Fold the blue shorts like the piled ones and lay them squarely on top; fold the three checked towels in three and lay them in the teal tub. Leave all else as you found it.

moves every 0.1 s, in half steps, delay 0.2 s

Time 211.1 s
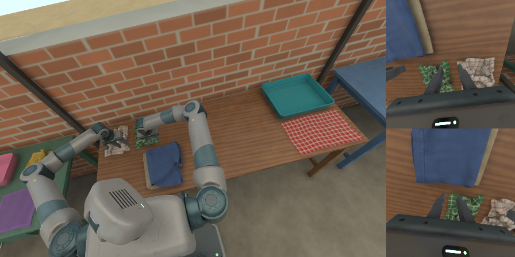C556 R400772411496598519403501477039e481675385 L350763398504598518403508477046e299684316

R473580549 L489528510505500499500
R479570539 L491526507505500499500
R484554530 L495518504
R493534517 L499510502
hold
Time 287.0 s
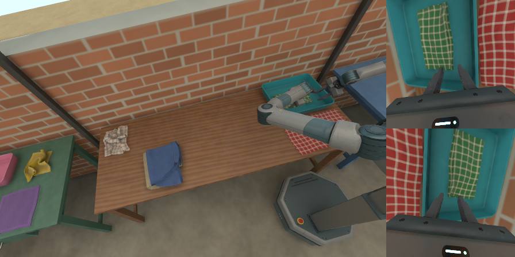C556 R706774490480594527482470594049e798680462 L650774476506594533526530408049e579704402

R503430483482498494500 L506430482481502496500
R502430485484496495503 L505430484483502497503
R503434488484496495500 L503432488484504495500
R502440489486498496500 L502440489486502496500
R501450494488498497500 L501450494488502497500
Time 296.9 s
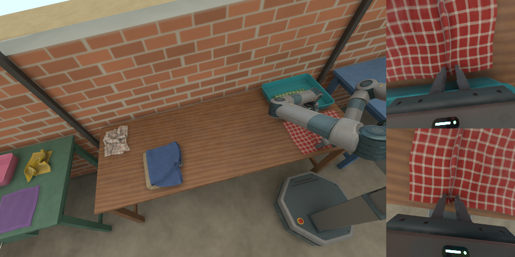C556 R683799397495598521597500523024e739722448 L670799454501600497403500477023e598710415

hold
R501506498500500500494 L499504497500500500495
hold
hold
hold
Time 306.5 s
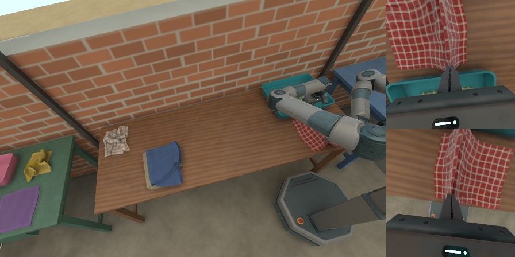C556 R686773396495598520597500524003e732704454 L673773453501600497403500477003e597696420

R518404497 L517404499
R518404497e493408519 L514404499
R519404500e494388518 L510402499498498499500
R515416502e496392511 L507400500498496499500
R510444499 L503404499499494497500
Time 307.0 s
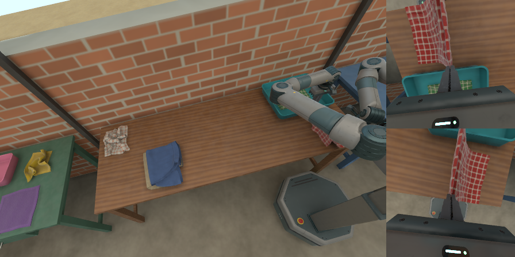C556 R689755396495598520597500524003e727684458 L676756453501600495403500477003e598685423

L503428499
L501460498500496500500
hold
hold
hold
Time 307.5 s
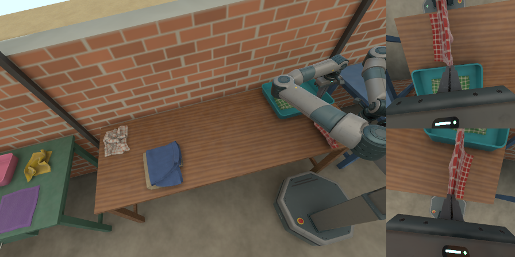C556 R691747396495598520597500524003e727675459 L677741453502600495403501474003e597678424

hold
hold
hold
hold
hold
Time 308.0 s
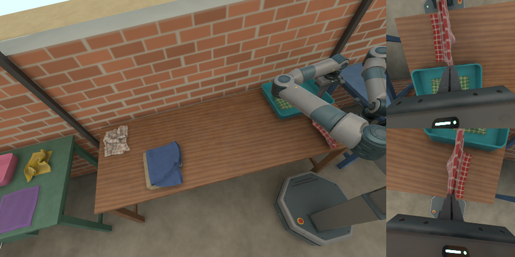C556 R691747396495598520597500524003e727675459 L677741453502600495403501474003e597678424

hold
hold
hold
hold
hold
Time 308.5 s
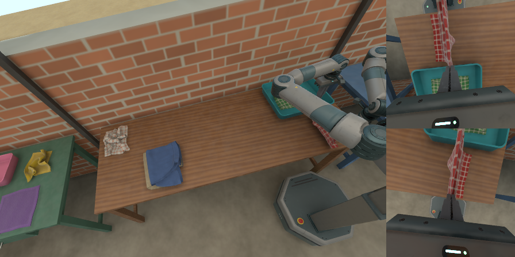C556 R691747396495598520597500524003e727675459 L677741453502600495403501474003e597678424

hold
hold
hold
hold
hold
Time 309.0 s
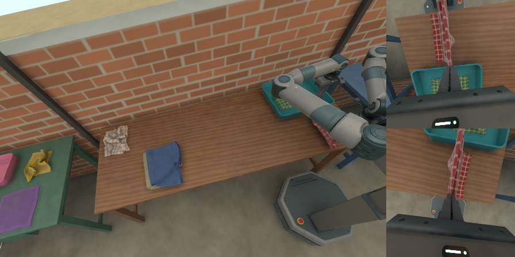C556 R691747396495598520597500524003e727675459 L677741453502600495403501474003e597678424

hold
hold
hold
hold
hold
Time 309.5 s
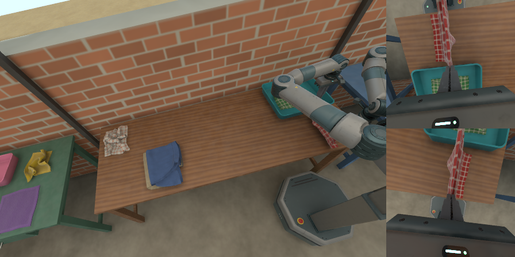C556 R691747396495598520597500524003e727675459 L677741453502600495403501474003e597678424

hold
hold
hold
R503486499497496498500 L496492500498496499500
R503474502495490497500 L487486502495492497500
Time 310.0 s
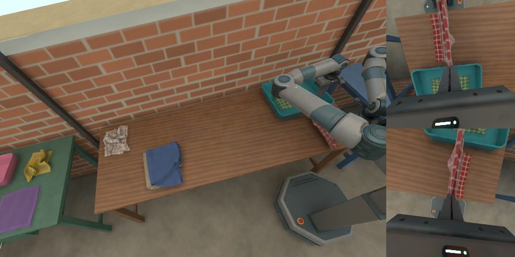C556 R691747396495598520597500524003e727675459 L677741453502600495403501474003e597678424

R506456506490484497500 L477476503490488497500
R508444510486480496500 L469468505488484497500
R508434514484478495500 L463458504486480496500
R510428518482476494500 L459450503486478496500e471474483
R511424521487472495500 L452442502489474496500e462470478
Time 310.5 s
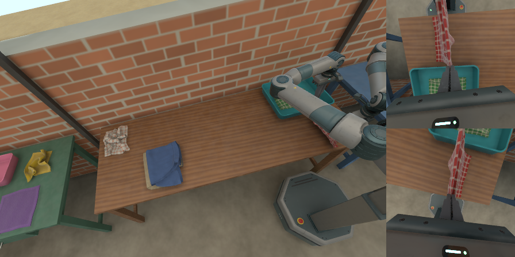C556 R691739398496599514594499533003e734668462 L672737454505599488406501466003e594676422

R510422522490470497500 L450434498492470498500e462460478
R511424525495468497500 L448430497497466498500
R510422529495466497500 L448422497497466498500
R513426533495466497500e564456505 L450422498497466498500
R514434536497466498500 L454426499497466498500
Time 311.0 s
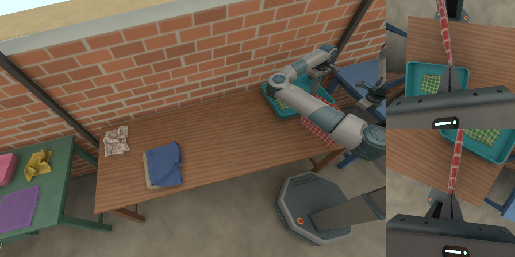C556 R693722404497600506584500554003e747658465 L661723454511598484416501446003e586669417

R516444540499468497500 L463438499498466499500
R519454542501468498500 L472448500500466500500
R522460545503468499500 L478456501502466501500
R524464549503468499500 L482460503504466500500
R527468553505468499500 L484466504504466500500
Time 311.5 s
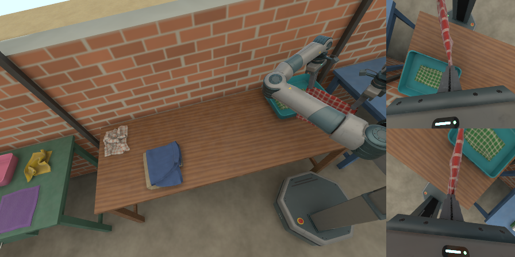C556 R696712412496600505571499571003e759651466 L655712454515598486429501430003e579662411

R530470555505468499500 L485468505504468500500
R531472558507468500500 L486470504504468500500
R530474560506468501500 L489472503505468499500
R529476561506468501500 L492476502505466499500
R529480561505468499500e571494493 L492478502505466499500
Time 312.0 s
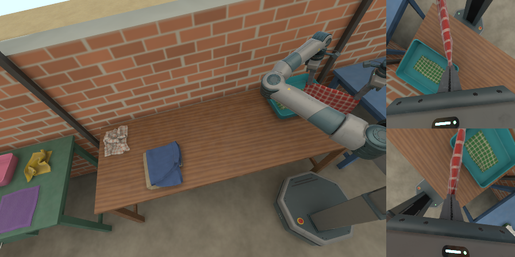C556 R701706423495600507553497585003e772652466 L651706455518598493447504415003e575659407

R527484560505468499500e572482489 L495482501504466500500
R526486562505470499500e570484488 L496486500504468500500
R523490560506470501500 L498490499504468500500
R521492559506470501500 L500492500506468501500
R518494560506468501500 L503492499506468501500
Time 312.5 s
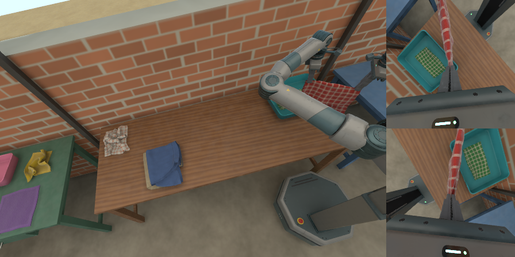C556 R706703436493599509533494594003e786650464 L650703456519598501468507405003e573656404

R518494560506468501500 L504494498506468501500
R516494559508468502500 L504494498506466501500
R516494559508470502500 L505494496506466501500
R515496560508470502500 L508494495506466501500
R513496561506470501500 L509496496506468501500
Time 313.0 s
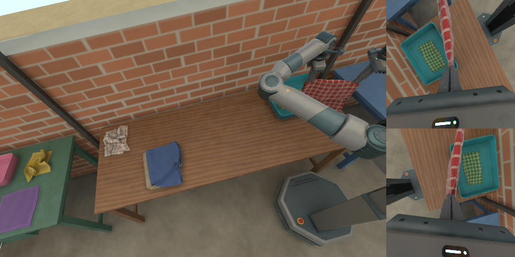C556 R709702450489599511510490599003e796654463 L651702456516598510493511401003e571655402

R513496561507468500500 L510496494506468501500
R511496560507468500500 L512496495505468503500
R509498559508470502500 L513496494505468503500
R510498554508474502500 L513496494505472503500
R507498546506478501500 L513498494506476501500
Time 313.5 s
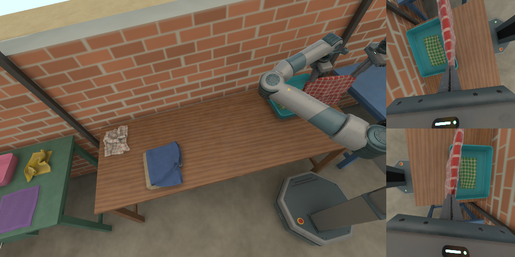C556 R711701463485598513488486598003e802658461 L653701455512598517515515402003e572653403

R506498536504482500500 L510498494504482500500
R502498520 L506498497502488501500
L502498497
hold
R501498498
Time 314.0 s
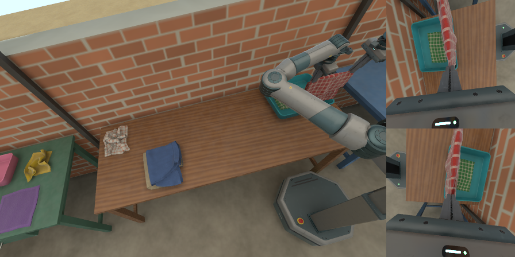C556 R712701469483598513479483596003e804660461 L654701455509598520525517405003e574651404

hold
hold
hold
hold
hold
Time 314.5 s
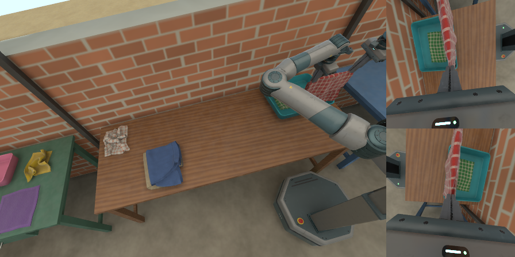C556 R712701469483598513479483596003e804660461 L654701455509598520525517405003e574651404

hold
hold
hold
hold
R498498511 L497498510
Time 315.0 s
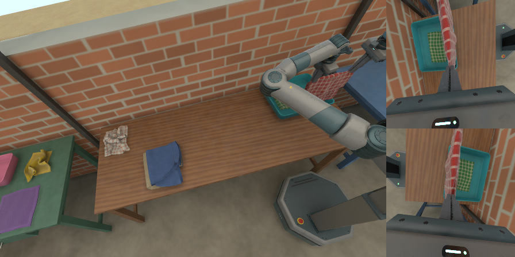C556 R712701469483598513479483596003e804660461 L654701455509598520525517405003e574651404

R496498523 L493498524502500501500
R490500541502500501500 L490500541
R488502556e485502505 L486502555503498499500
R486504564504500500500e483500506 L484504563504498500500
R486506566 L484506567
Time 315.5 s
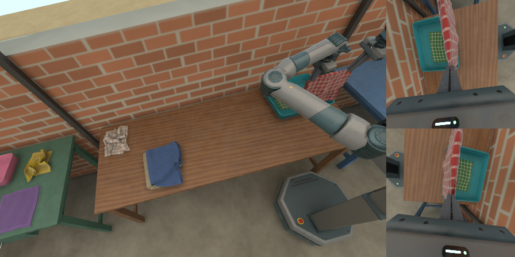C556 R710702474483598513479483596003e803660461 L653701460509597520525517405003e575652405

R486508564504500500500 L484508563
R485508561504500500500 L485510561503500502500e514506515
R486512555504500500500 L487512553
R490514548504500500500 L489514547503500502500
R493522540 L490520541
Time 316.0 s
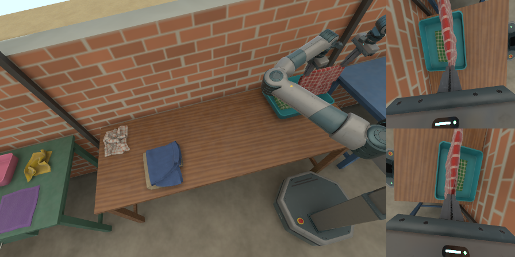C556 R707704488483597515479481596003e799661462 L650704475509597522526519405003e577653408

R494530534 L491528534
R493542528 L493542528
R495554525 L493554524
R495562520 L494564522
R497568521 L495568520
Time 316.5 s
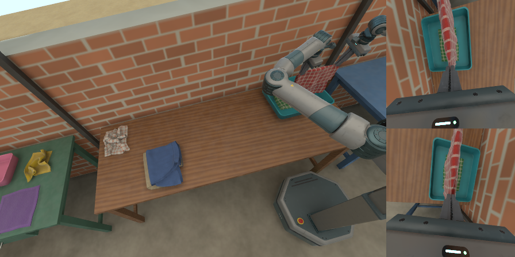C556 R705711495482597516479480596003e797665463 L648710481509597523526520405003e579657410

R496566523 L494566522
R495562527 L494562526
R493556531502500501500 L492556530
R493552535 L491552534503500499500
R492550537 L489548538
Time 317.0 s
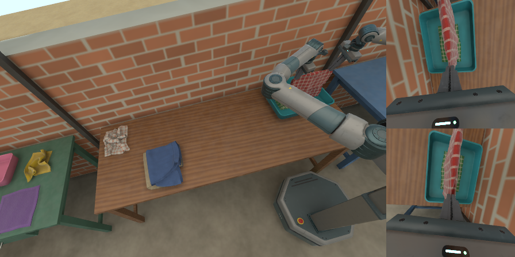C556 R704724500482597516479480596003e796673463 L647724486509597523526520405003e580665412

R492546542503502499500 L489546542504498500500
R491546543 L488544544
R490544545504500500500 L487544546
R490544548504500500500 L489544547502500501500
R490544548 L489544547
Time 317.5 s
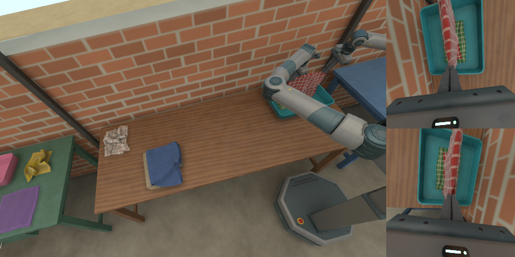C556 R702734509482597517480480596003e792678464 L645734495509597524526521406003e583671414

R490544545 L490544545
R490544545 L488546544503500502500
R491546543504500500500 L489546542
R491546543 L489546542
R492546542 L489546542503498502500
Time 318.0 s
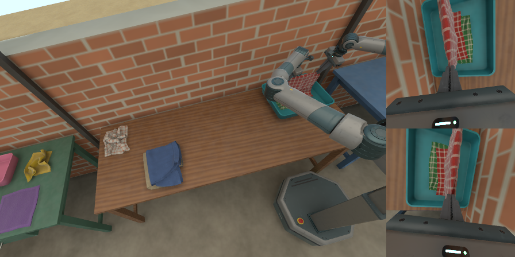C556 R700744519482597518480479596003e786682465 L642743505508596525526522406003e588676418

R492546542504502500500 L489546542504498500500
R492548542 L489546542
R492548542504502500500 L490546541504500500500
R491544539 L488544540
R492540537504500500500 L490540536503500502500
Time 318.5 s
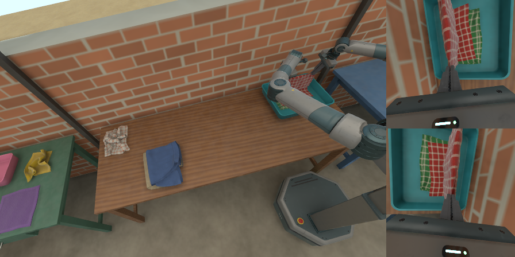C556 R698754528482596520480477595003e780687465 L640753514508596527526524406003e594682421

R493534531 L492534530
R496526523 L494526522503498502500
R499516513 L496514514
L498506503
L498500499
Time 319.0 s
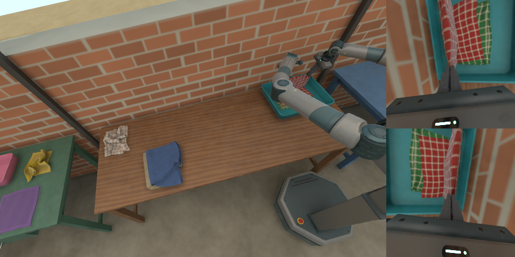C556 R696761534481596521480475595003e774690465 L639761521507596528526525407003e599686424

hold
hold
hold
hold
hold
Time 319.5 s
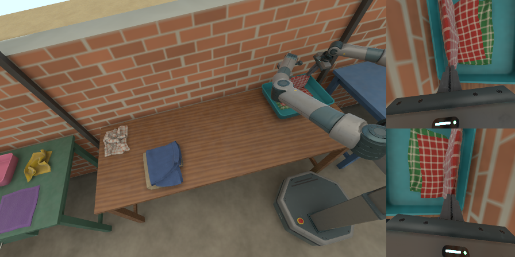C556 R696761534481596521480475595003e774691465 L639761521507596529526526407003e599686424

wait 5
R503496499
R501494510 L500494504
R499490521500498500500 L499492513500498500500
R497488536500494500500 L500488523500496500500
R497488545 L502488529500494500500
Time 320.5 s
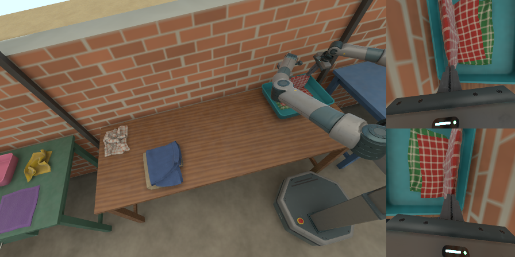C556 R696761535481596521481475595003e773690465 L638761521507596529526526407003e600686424

R498488547503492499500 L502488529500492500500
R498490543503492499500 L502490524502490501500
R502494529504492500500 L502494515
R505500512504494500500 L507498504503492502500
R509508496506496501500 L509508493505494503500
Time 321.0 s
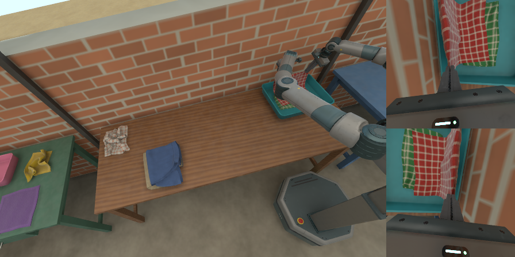C556 R695760544480596520476475594003e764688465 L639759527506596529531525408003e606685427

R511518486508498502500 L510516483508496502500
R513526475508498502500 L512526472510496503500
R512534468508500502500 L511534465508496502500
R512538463508500502500 L513540459508496502500
R514544462508500502500 L514544457508498502500
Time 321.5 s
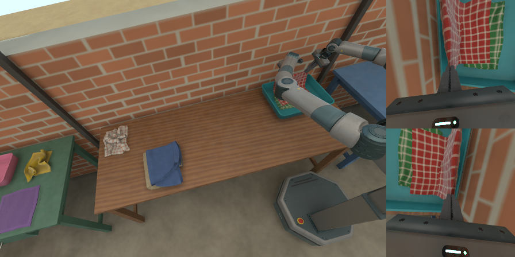C556 R697763543478595524474471592003e771691465 L641762525503594533533530411003e602687425

R515546460508500502500 L513546454508498502500
R515544460508498502500 L515544455508498502500
R515542460508500502500 L514542457508496502500
R514536462510500503500 L513538459510496503500e484520484
R514536462510500503500 L512536460510498503500
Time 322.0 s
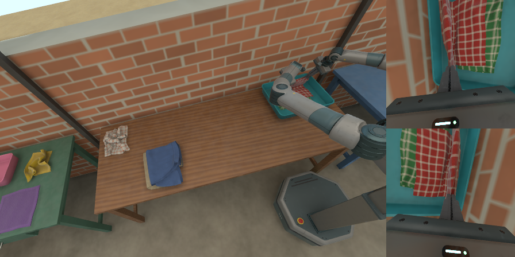C556 R699772536477593529474465590003e782698462 L643772517501592538535535413003e596692421

R512532463511500504500 L512532460510498503500
R514532462510502503500 L511532462510498503500
R514530464511502504500 L512530463511498504500
R514530462512502503500 L514532462511498504500
R514530462512502503500 L512530460511498504500
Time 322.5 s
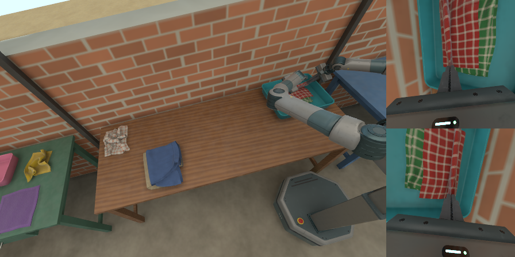C556 R702779529474590536476458588003e791703458 L646779510498590544535542416003e593697417

R514530462512502503500 L511528462511498504500
R514530462511502504500 L511528462511498504500
R512528463510502503500 L511528462510498503500
R511524465510502503500 L511526465510498503500
R510520471508502502500 L508522470508498502500
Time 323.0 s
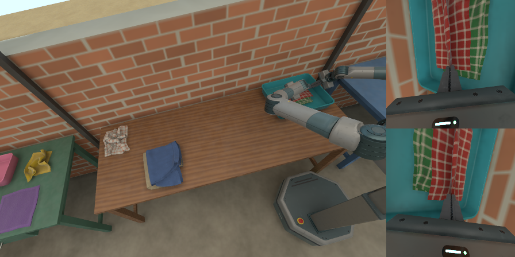C556 R705786521472586543478451584003e798709454 L649785503495586551535550421003e591703413

R509514477506500501500 L507516476
R505508484 L503508483503500502500
L501502491
L500500496502500501500
hold
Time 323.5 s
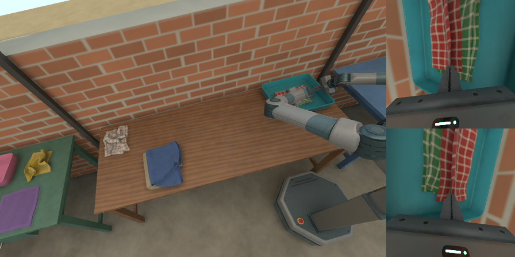C556 R706790517471583547479447582003e801713451 L650789498493583555534554423003e590707411

R501498498 L499498497
hold
R504498493 L501498491
R506500482 L504500481
R508500475500500500522 L505500475500500500522
R508498475 L506498474
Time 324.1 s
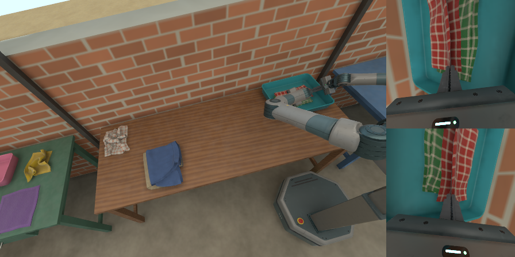C556 R706790516471584547479447582003e802713451 L650789497493583555535554423003e590707411

R509494468498500499517 L509492468498500499526
R511488453492500498500 L515488455492502498500
R513476447487500495505 L515476451486502496506
R511458451481498493500 L511460453481504493500
R508444458479498492505e500450523 L507444460477504491504e481448509
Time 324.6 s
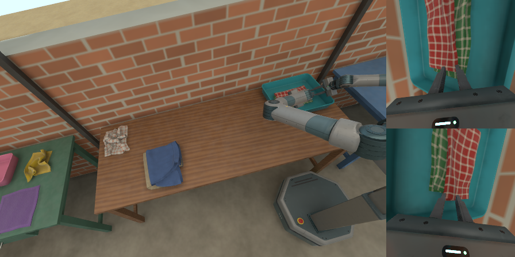C556 R709789510472585545479449583036e806712450 L652789491494584554535552422037e588707409

R504436463476498493500 L504436465477506491500
R502434462479500492500 L503432467478506494503
R503434460482502494500 L502434466481506496500
R502436457486502496505 L501436463486506496500
R503438455488502497500 L501440463488506497500
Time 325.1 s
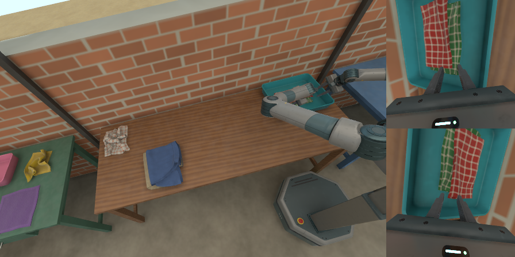C556 R710778502476591533476462589041e806703454 L654778483500591541534538414044e584696410

R501440454488502497503 L500440461489506496505
R501440454489502496500 L499440462488506497500
R501440454489504496500 L497440461488506497503
R501442452489504496500 L497442461488508497500
R499442451488502497505 L497444459489508496500
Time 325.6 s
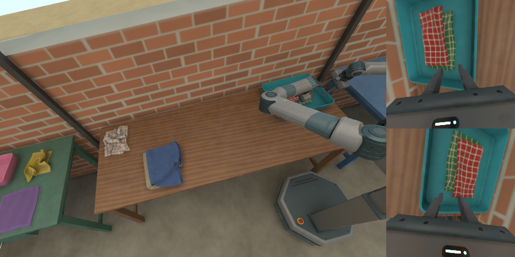C556 R711766493479594525477470592049e807697455 L654766476504594533531530410052e580689409

R498444448488502497500 L495444457489506496500
R497444447488502497500 L497444459489506496505e482460492
R497448447489504496500 L496448460489506498500
R497456454490502497504 L494456464489504498500
R499464462492502498500 L495464469492504498500
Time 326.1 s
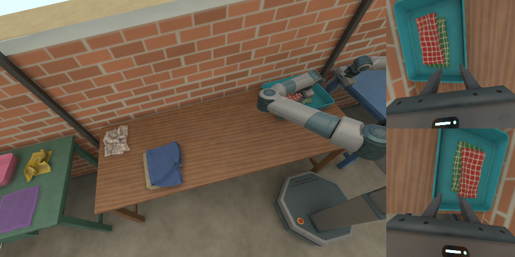C556 R710755483481597518478478595054e807692457 L653755468508596525528522406057e575681407

R500474472 L497474477494502499500
R500484484497500498500 L499486486
R500492493498500499500
hold
hold
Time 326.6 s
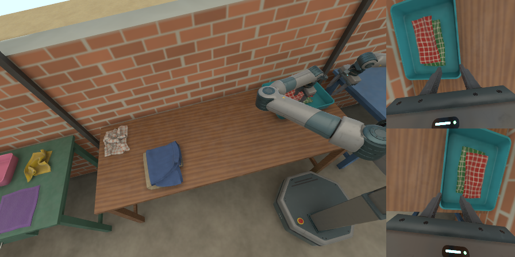C556 R710749477483598514479482596058e806689458 L652749463509597520526517405057e574678405

hold
R500498496
hold
B500501500
B500503500
B500507500
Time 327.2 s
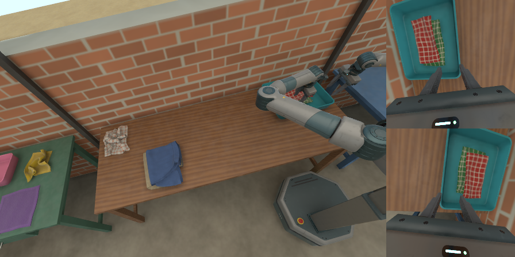C556 R710749477483598514479483596058e806689458 L652749463509598520526517405057e574678405

B500510500
B499514500
B499518500
B499522500
B500525500
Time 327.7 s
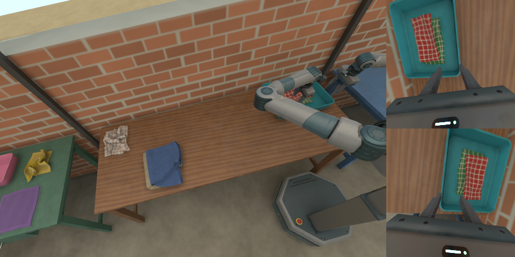C556 R706749476483598513479483596058e800689456 L648749462509598520526517405057e568678404

B499528500
B499532500
B499535500
B499538500
B499542500
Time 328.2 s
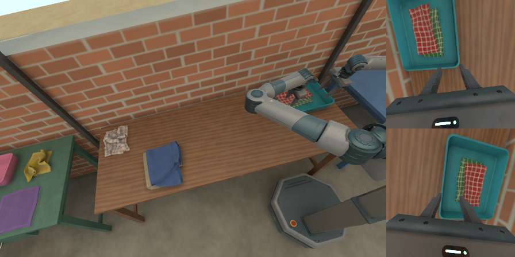C556 R692749472483598513479483596058e786689453 L634749458509598520526517405057e554678400

B499545500
B499548500
B498550500
B498554500
B498556500
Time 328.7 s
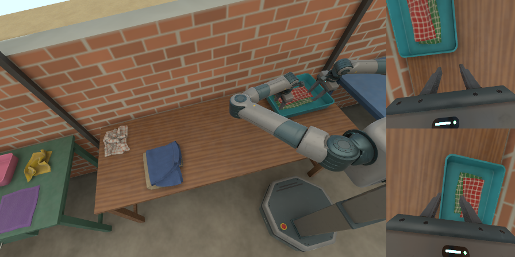C556 R670749466483598513479483596058e763689446 L612749453509598520526517405057e531678394

B498559500
B498561500
B498564500
B499566500
B498568500
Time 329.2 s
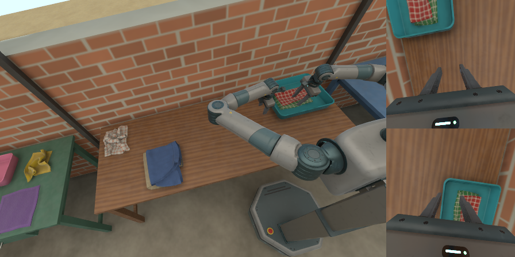C556 R638749457483598514479483596058e734689438 L580749444509598520526517405057e502678386

B498570500
B498572500
B498574500
B498575500
B498576500
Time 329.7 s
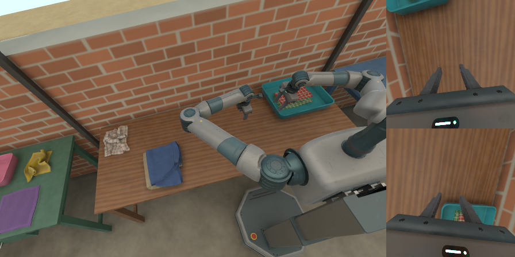C556 R607749449483598514479483596058e698689429 L549749435509598520526517405057e467678376

B498577500
B497578500
B497579500
B497580500
B498581500
